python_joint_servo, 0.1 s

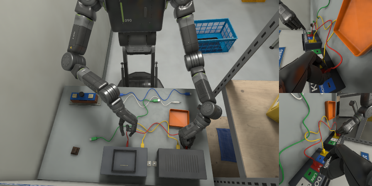R joints 53 22 -57 85 41 -53 -57, 613 -51 113, 74 -18 -65, 5 98 -21, 10, tips 15 29 124, 15 65 126, 6 43 74, -10 40 66, -22 39 60. L joints 42 16 -7 58 57 -65 -116, 664 243 56, 70 6 -71, -1 100 8, 0, tips 15 -35 124, 16 -56 126, 7 -45 63, -10 -41 57, -22 -42 51. Torso joints 376. Base. Camera 802 29 901, -46 -2 -89, 1 100 -3
right.servo_j([0.922, 0.389, -0.993, 1.483, 0.723, -0.923, -0.995])
right.gripper.move(0.010)
right.move_thumb(0.015, 0.029, 0.124)
right.move_index(0.015, 0.065, 0.126)
right.move_middle(0.006, 0.043, 0.074)
right.move_ring(-0.010, 0.040, 0.066)
right.move_little(-0.022, 0.039, 0.060)
left.servo_j([0.730, 0.285, -0.121, 1.016, 0.992, -1.127, -2.016])
left.gripper.move(0.000)
left.move_thumb(0.015, -0.035, 0.124)
left.move_index(0.016, -0.056, 0.126)
left.move_middle(0.007, -0.045, 0.063)
left.move_ring(-0.010, -0.041, 0.057)
left.move_little(-0.022, -0.042, 0.051)
torso.move(0.376)
base.move(0.000, 0.000, 0.000)

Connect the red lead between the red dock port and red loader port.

right.move_thumb(0.015, 0.030, 0.124)
right.move_little(-0.021, 0.039, 0.060)
left.servo_j([0.726, 0.276, -0.130, 1.046, 0.937, -1.115, -1.910])
left.move_thumb(0.017, -0.048, 0.120)
left.move_index(0.018, -0.043, 0.121)
left.move_ring(-0.011, -0.042, 0.057)
left.move_little(-0.021, -0.041, 0.052)
